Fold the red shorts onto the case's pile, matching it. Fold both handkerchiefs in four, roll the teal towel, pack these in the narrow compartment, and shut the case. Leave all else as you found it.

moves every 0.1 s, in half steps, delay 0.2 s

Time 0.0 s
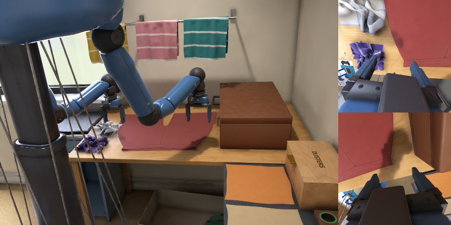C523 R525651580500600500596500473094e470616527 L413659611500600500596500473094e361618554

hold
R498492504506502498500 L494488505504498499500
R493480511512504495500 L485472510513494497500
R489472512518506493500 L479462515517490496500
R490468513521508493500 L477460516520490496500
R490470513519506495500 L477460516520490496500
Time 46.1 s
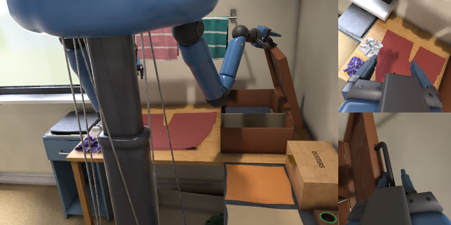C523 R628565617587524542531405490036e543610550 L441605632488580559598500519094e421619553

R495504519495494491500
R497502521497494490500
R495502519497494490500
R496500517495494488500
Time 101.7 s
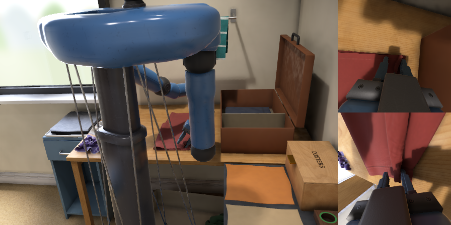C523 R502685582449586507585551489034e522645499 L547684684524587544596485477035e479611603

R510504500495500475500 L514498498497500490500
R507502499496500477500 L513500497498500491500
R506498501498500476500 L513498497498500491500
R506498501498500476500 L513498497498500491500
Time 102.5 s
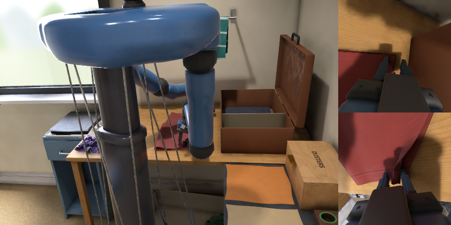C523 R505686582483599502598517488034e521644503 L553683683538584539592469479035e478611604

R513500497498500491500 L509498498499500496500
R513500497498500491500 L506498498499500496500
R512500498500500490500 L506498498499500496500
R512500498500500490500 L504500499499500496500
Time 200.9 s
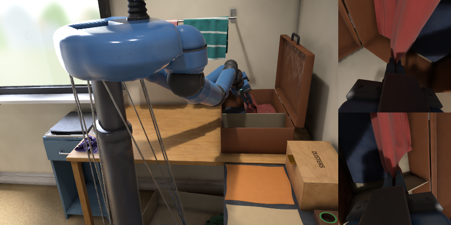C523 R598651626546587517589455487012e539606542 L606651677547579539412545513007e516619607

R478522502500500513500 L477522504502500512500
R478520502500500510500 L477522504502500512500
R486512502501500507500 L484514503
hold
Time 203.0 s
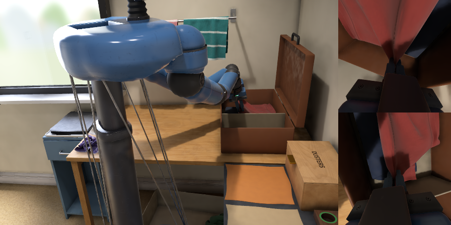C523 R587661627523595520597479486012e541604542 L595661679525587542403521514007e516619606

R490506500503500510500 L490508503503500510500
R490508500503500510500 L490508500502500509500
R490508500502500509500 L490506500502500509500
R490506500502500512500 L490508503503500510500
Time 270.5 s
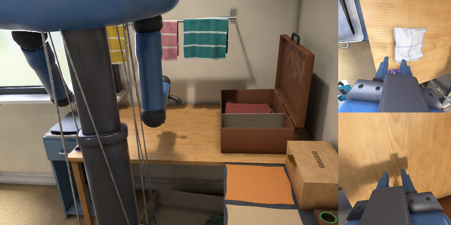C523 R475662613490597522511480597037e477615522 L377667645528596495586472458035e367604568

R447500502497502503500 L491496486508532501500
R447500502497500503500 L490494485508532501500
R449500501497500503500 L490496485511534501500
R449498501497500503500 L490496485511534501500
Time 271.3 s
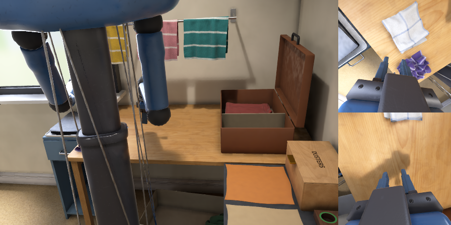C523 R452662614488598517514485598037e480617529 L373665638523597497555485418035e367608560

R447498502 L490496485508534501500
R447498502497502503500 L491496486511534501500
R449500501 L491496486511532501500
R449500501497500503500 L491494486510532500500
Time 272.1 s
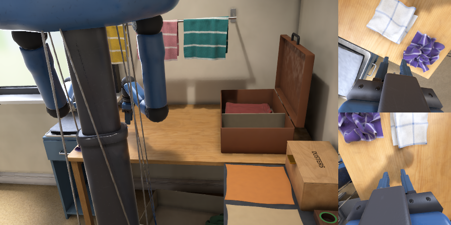C523 R429662615485598512516490598034e477617540 L368663632522598501507500400035e367612552

R453498503497500503500 L493494488511530501500
R472498500 L495496491506518501500
R490500500498500501500 L499500496500506500500
R500500500
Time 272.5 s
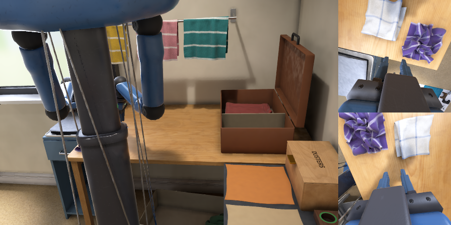C523 R418661615484598510517492598034e473617545 L367662629522598503485507401035e367613549

hold
R498502501 L498498501
R483512504497500497500 L492498499
R464522507493500495500 L485500497
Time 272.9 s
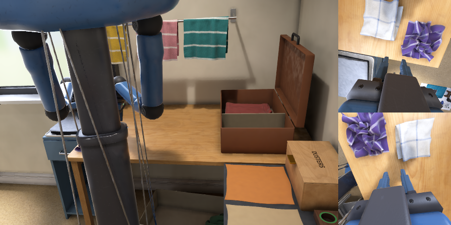C523 R417662615484598510517493598034e473617545 L367662629522598503484506402035e366613549

R457526507493500495500 L482500497
R455528509493500495497 L482500497
R457528507493500495500 L482500497
R460528508493500495496 L482500497
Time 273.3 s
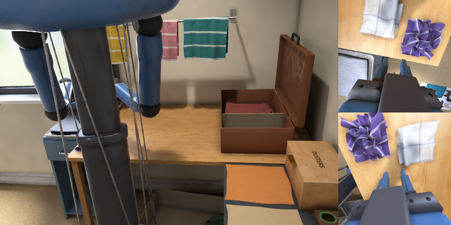C523 R410667617487599506516496599034e466616552 L363662629522598503484506402035e366613549

R462528508495500494500 L483498496
R468530506496500495500 L485498497
R477534504496500498500 L490500498
R486536502
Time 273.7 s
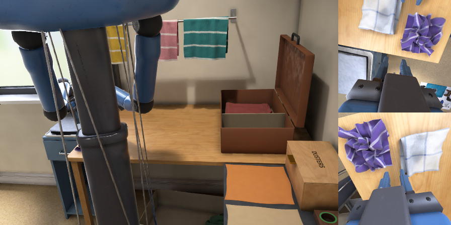C523 R401673618492600501516500599030e459613559 L360662628522598503484507402035e364613549

R493536501500500500500
R499536496
R499530493
R500524490
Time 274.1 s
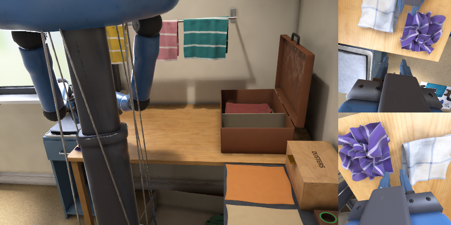C523 R398682619493600499516502599030e457612561 L359662628522598503484506402035e364613549

R497516487
R497510484
R500504490
hold
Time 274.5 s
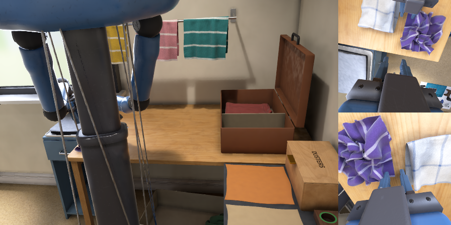C523 R398687616493600500516502599030e457612560 L359662628522598503484506402035e364613549

R500500500
hold
hold
R496502498
R493504498
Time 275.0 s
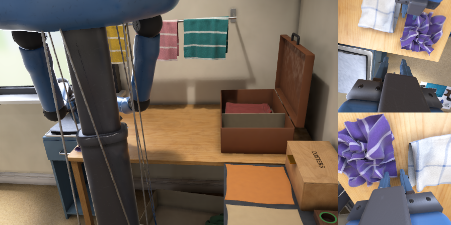C523 R398687615493600500516501599030e457612560 L359662628522598503484506402035e364613549

R494502499
R497500500
hold
hold
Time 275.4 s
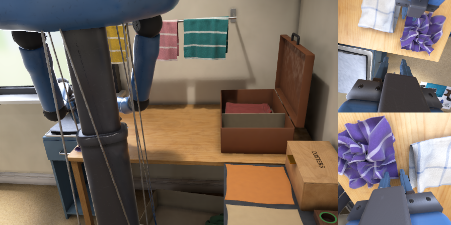C523 R397688615493600500516501599030e456612560 L359662628522598503484506402035e364613549

hold
R500500500
R500502500
R500504500
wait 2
R500500500
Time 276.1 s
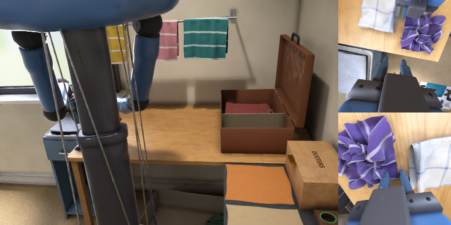C523 R397688615493600500516502599030e456612560 L359662628522598503484506402035e364613549

R500502500
hold
hold
R500500500
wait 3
R499502498
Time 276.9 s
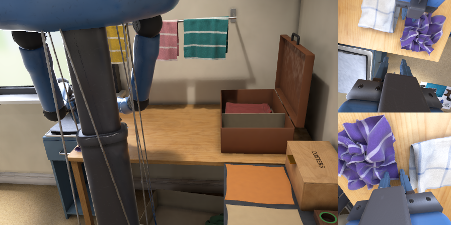C523 R396689615493600500516501599030e456612560 L359662628522598503484506402035e364613549

hold
R500504500
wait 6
R500506500500500500495
hold
R502504499
hold
hold
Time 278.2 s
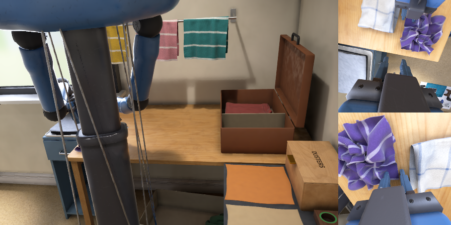C523 R396689615493600499516502599029e456612561 L359662628522598503484507402035e364613549

R500506500
R500506500500500500496
hold
R502504499
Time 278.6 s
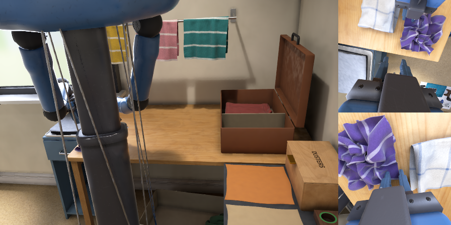C523 R396689615493600499516502599021e456612561 L359662628522598503484507402035e364613549

hold
R502506499500500500495
hold
hold
hold
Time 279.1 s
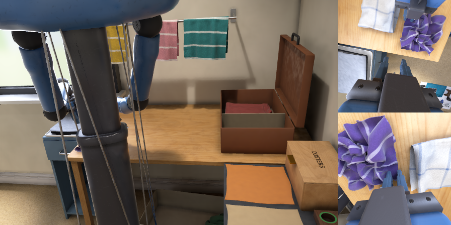C523 R396689615493600499516502599016e456612561 L359662628522598503484506402035e364613549

R502504499500500500492
R502504499500500500492
R502506499500500500495
hold
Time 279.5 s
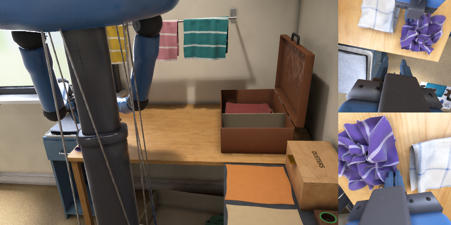C523 R396689615493600499516502599007e456612561 L359662628522598503484506402035e364613549

hold
hold
hold
R502504499
hold
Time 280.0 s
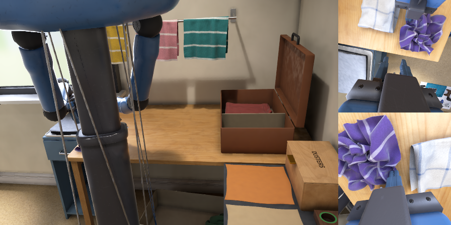C523 R396689615493600499516502599001e456612561 L359662628522598503484506402035e364613549

R502506499
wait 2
R509490495503500500500
R516474494504500502500
R518466493505500503500
R519464492505500503500
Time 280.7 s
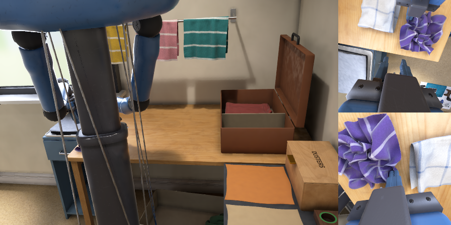C523 R398685615492600501516500599001e458613558 L359662628522598503484506402035e364613549

R519464492506500501500
R521464493506500501500
R521468493504500502500
R525470492505500503500
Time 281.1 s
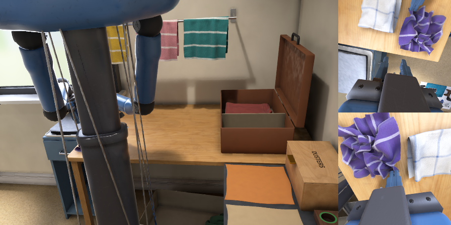C523 R402678613490599505516496599001e464615553 L359662628522598503484506402035e364613549

R528470493505500503500
R529470491505500503500
R529470491505500503500
R529470494505500503500
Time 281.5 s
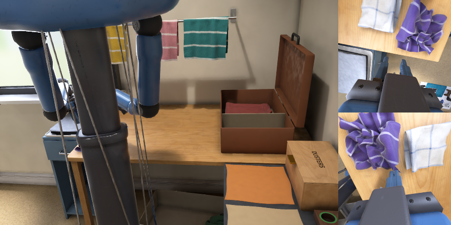C523 R409670611487599510517492598001e470616547 L359662628522598503484506402035e364613549

R529470494504500505500
R528470493504500505500
R530472493505500503500
R530472493505500503500
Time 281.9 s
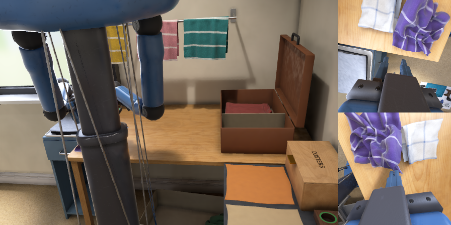C523 R415664610484598513517490598001e475617542 L359662628522598503484506402035e364613549

R530472493505498503500
R532472492505498503500
R532474492505500503500
R535478492505500503500
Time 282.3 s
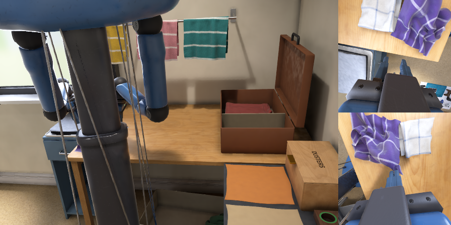C523 R421658608481597517516486598001e480617536 L359662628522598503484506402035e364613549

R539482491505498503500
R539482491504500505500
R539482491504500505500
R539482491505498503500
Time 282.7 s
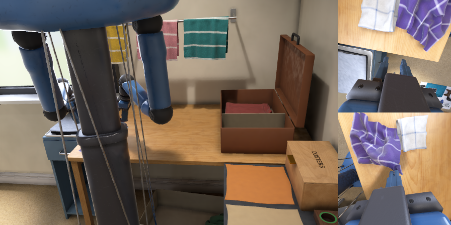C523 R431653606478595520517483597001e484616529 L359662628522598503484506402035e364613549

R539482491505498503500
R539482491504500505500
R539482491504500505500
R536484491505500503500
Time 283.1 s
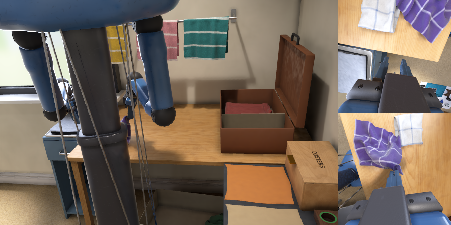C523 R440649604474594523517481597001e486615521 L359662628522598503484506402035e364613549

R523490494
hold
hold
hold
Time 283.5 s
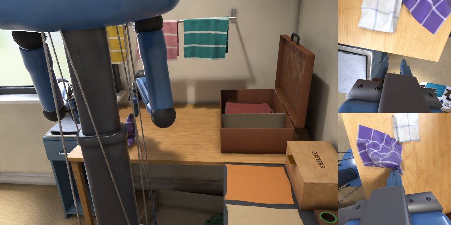C523 R444647603473593525517479596001e486614516 L359662628522598503484506402035e364613549

hold
hold
hold
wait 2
R503498500
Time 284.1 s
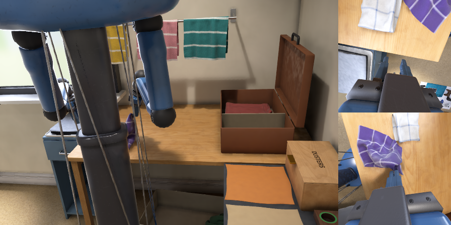C523 R444647603473593525517479596001e486614516 L359662628522598503484506402035e364613549

R513492500503498500500 L510498500
R527484498506498501500 L522494498502500499500
R536480499507498502500 L526492497
R536480499507498502500 L526492497
R534482500506500501500 L524494498502500499500
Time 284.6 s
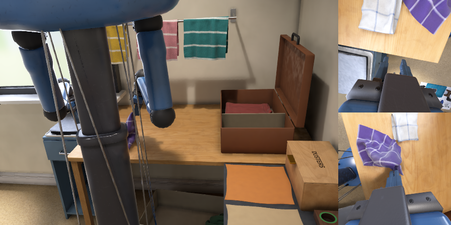C523 R448645603473592527516476596001e484613513 L362661628522597503484507402035e365613548

R533482502507500499500 L523494499
R533482502508500501500 L524494498
R532482504507498502500 L524494498
R535484510506498501500 L523492496502500499500
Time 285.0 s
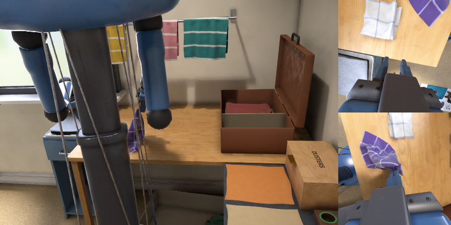C523 R455641604472590532516471595001e480612509 L367660627523597504484508402035e367613547

R534484516507500499500 L526492497
R532484520508500501500 L524494498
R532486523508500501500 L524494498
R533486524507500499500 L524494498500502497500
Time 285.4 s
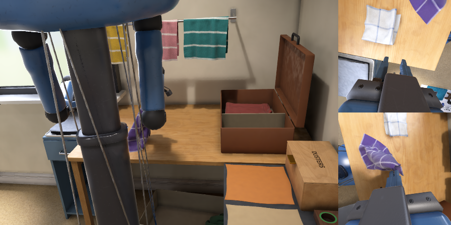C523 R463637606470588536515467593001e475612510 L373658627523597505484509402035e368614545

R532486523506498501500 L524494498
R532486523506498501500 L524494498502500499500
R530488524506500501500 L524492498
R526488528506500501500 L524492498
